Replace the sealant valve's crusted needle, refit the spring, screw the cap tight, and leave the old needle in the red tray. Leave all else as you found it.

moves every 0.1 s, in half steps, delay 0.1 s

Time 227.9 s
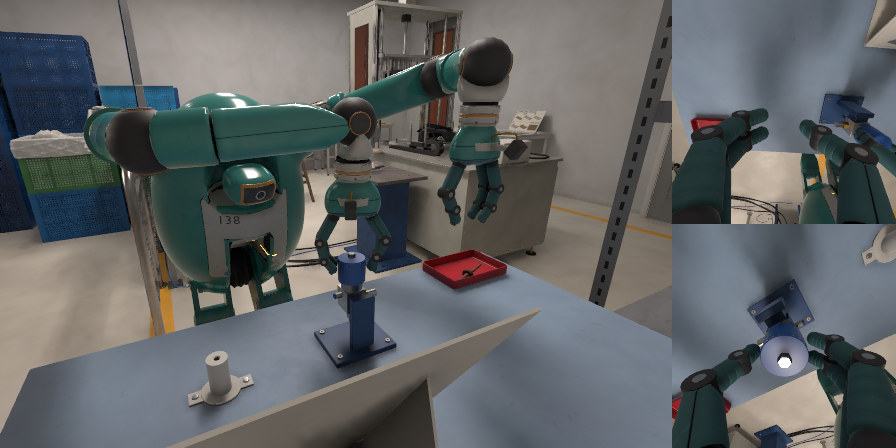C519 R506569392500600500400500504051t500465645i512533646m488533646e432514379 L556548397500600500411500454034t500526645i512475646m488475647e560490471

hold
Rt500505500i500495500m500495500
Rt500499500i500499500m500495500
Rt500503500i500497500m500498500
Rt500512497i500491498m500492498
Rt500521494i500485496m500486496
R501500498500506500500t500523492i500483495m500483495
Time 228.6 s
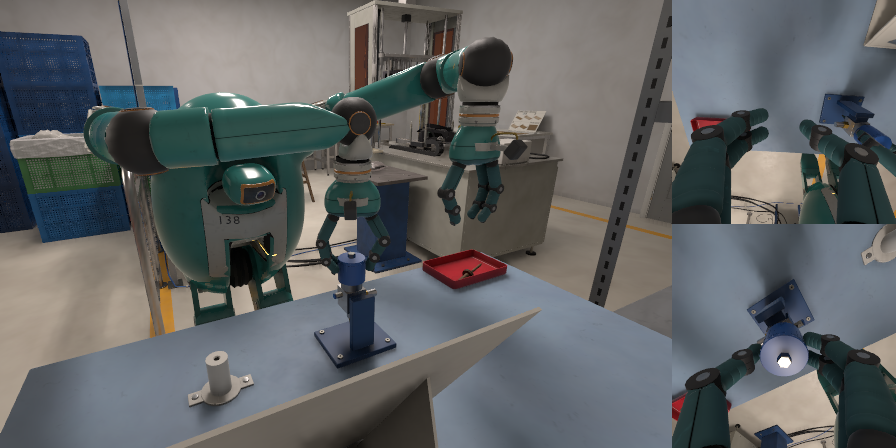C519 R506569392500600500400500504042t500470645i512528647m488528647e432514379 L556548397500600500411500454034t500526645i512475646m488475647e560490471

R500500500500538500500t500524492i500481495m500482495
R500500500498574499500t500523492
R500500500498590499500
R500500500500592500500
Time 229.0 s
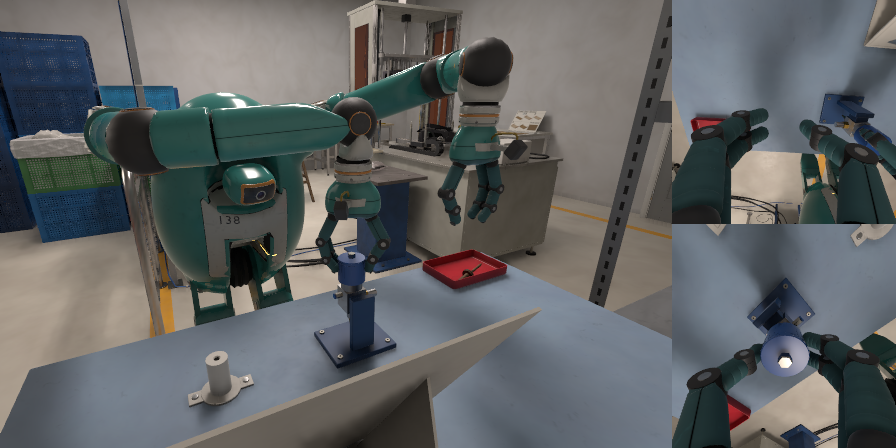C519 R506569391500600500405500532039t500471645i512528646m488527646e432514379 L556548397500600500411500454034t500526645i512475646m488475647e560490471

R500500500500594500500
R500500500500594500500e500508500
R500500500500592500500
R499500502500592500500
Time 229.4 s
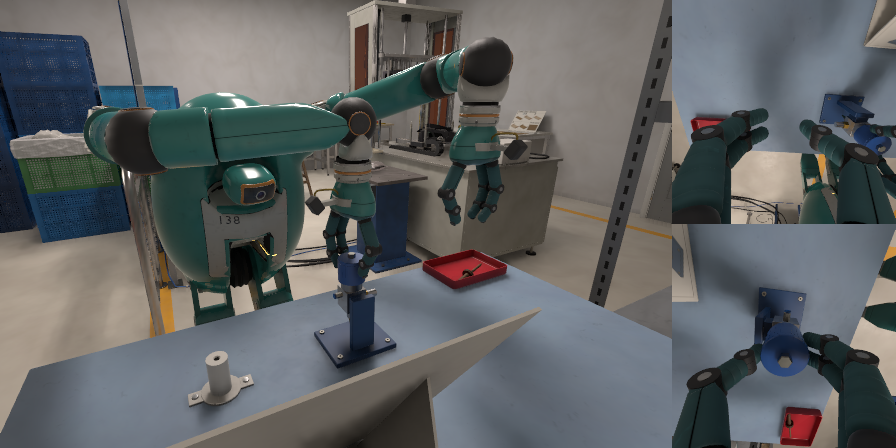C519 R506569391500600500448500586039t500471645i512527646m488527646e432515379 L556548397500600500411500454034t500526645i512475646m488475647e560490471

R500500503500592500500
R502500501500592500500
R502500501500594500500
R500500503500588500500
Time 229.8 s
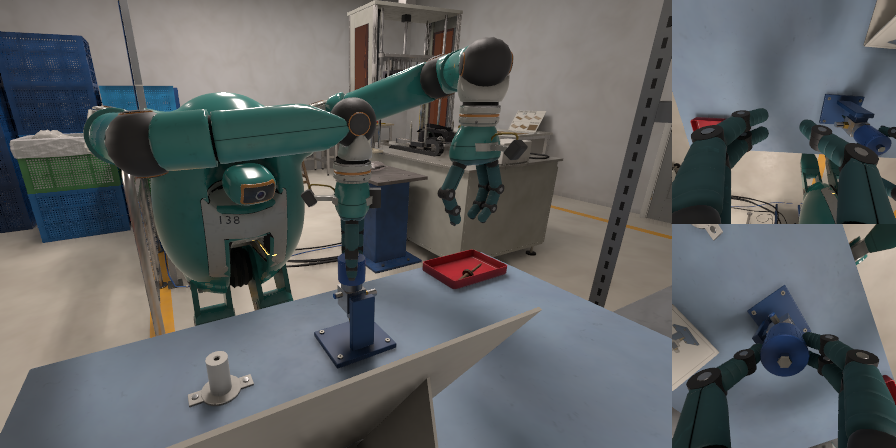C519 R506569391500600500515500599039t500471645i512527646m488527646e432515379 L556548397500600500411500454034t500526645i512475646m488475647e560490471

R502500501500554500500
R502500501500520500500
hold
Ri500484495
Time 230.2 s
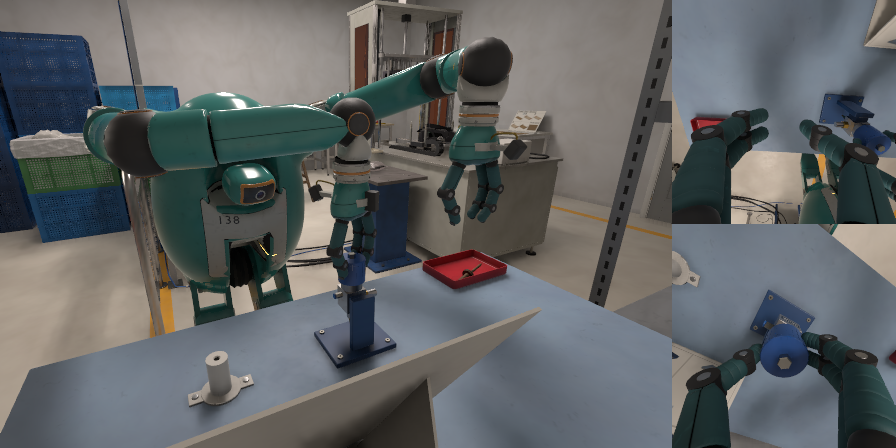C519 R506569391500600500552500585039t500471645i512526646m488527646e432515379 L556548397500600500411500454034t500526645i512475646m488475647e560490471

Rt500518495i500488497m500486497
Rt500506499i500496499m500495499
R504498501t500499500i500501500m500501500
Rt500498500i500502500m500502500
R503494500t500498500i500504500m500503500
R501482498t500497500i500504500m500505500
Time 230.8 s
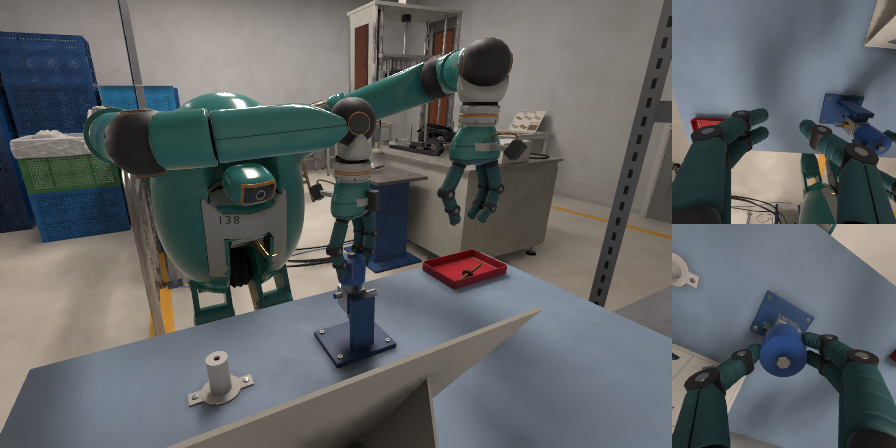C519 R506569392500600500553500585044t500468646i512528647m488529647e432515379 L556548397500600500411500454034t500526645i512475646m488475647e560490471

R498464499t500490500i500512500m500511500
R496444499t500490500
R488430499t500494500i500508500
R461434495t500499500
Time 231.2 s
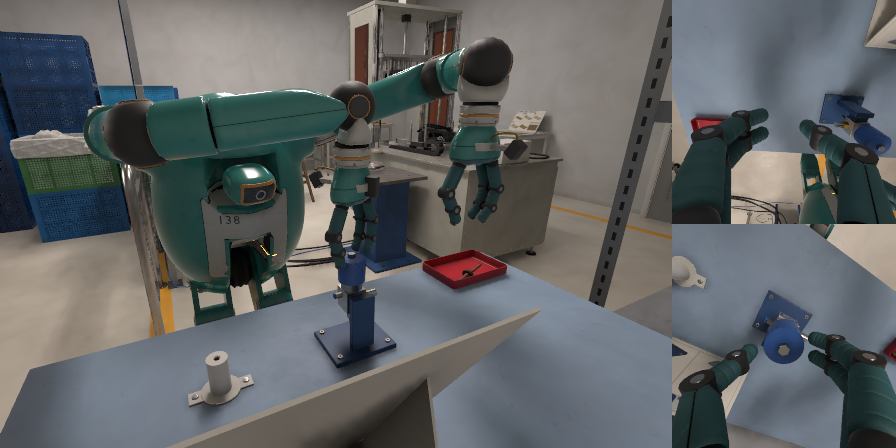C519 R506561391500600500554500584060t500460646i512537647m488537647e432511380 L556548397500600500411500454034t500526645i512475646m488475647e560490471

R432446492e441466469
R415458489e423464465
R413466490e422470469
R434474494
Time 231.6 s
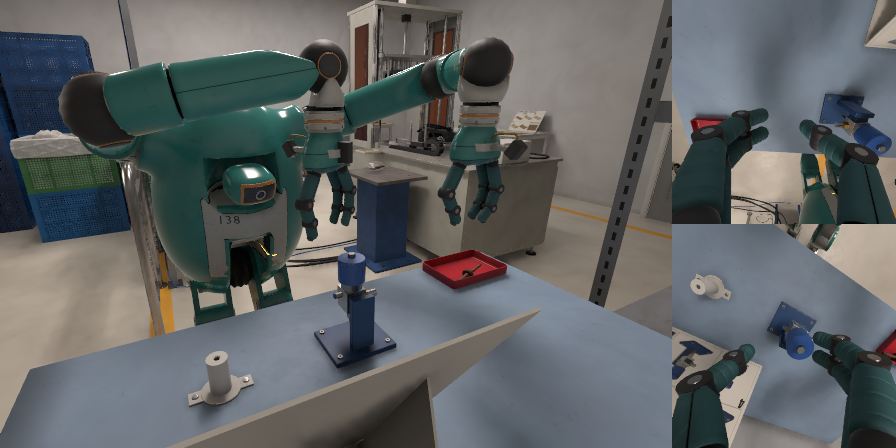C519 R493549390501600500554500584064t500458646i512539647m488540647e421503374 L556548397500600500411500454034t500526645i512475646m488475647e560490471

R458484495e463482489
R481492498
hold
R499500502
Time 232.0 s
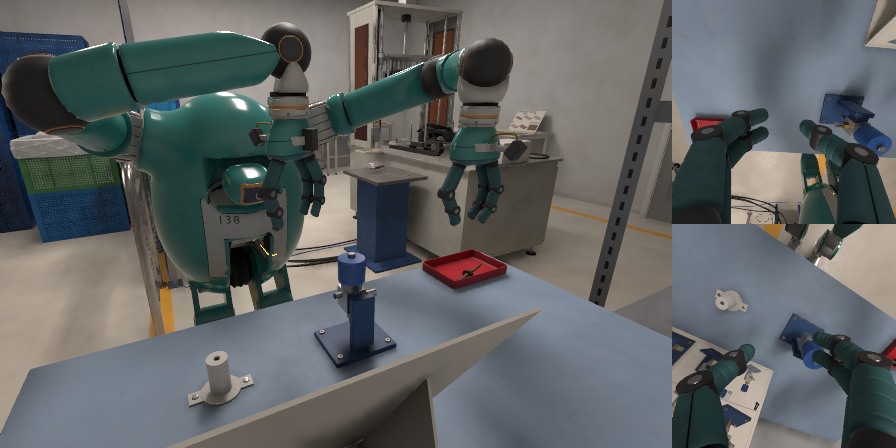C519 R483544388501600500554500584064t500459646i512539647m488540647e411499370 L556548397500600500411500454034t500526645i512475646m488475647e560490471

hold
hold
hold
hold
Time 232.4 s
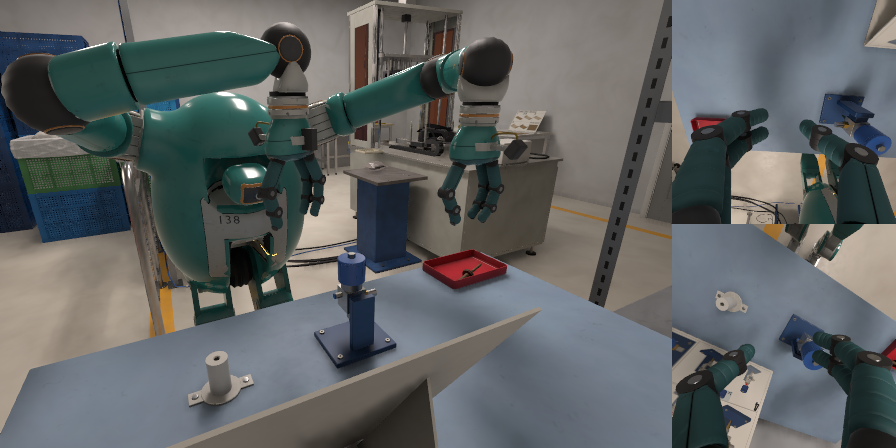C519 R483544388500600500554500584064t500459646i512539647m488540647e411499370 L556548397500600500411500454034t500526645i512475646m488475647e560490471

hold
hold
hold
hold
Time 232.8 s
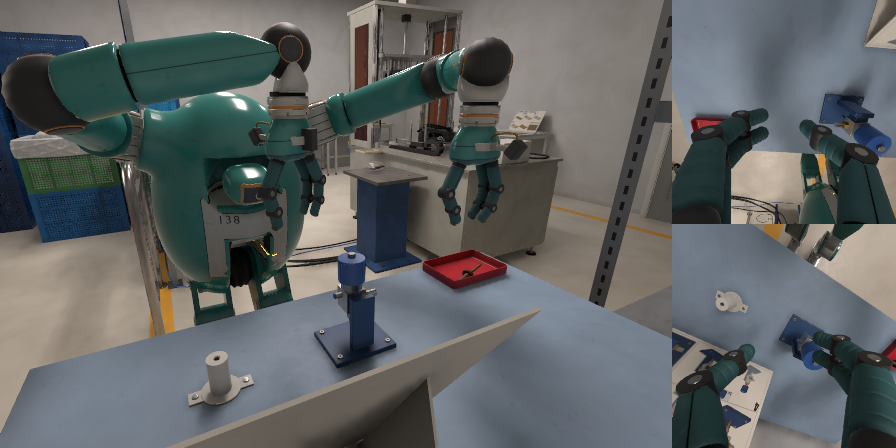C519 R483544388500600500554500584064t500459646i512539647m488540647e411499370 L556548397500600500411500454034t500526645i512475646m488475647e560490471

done
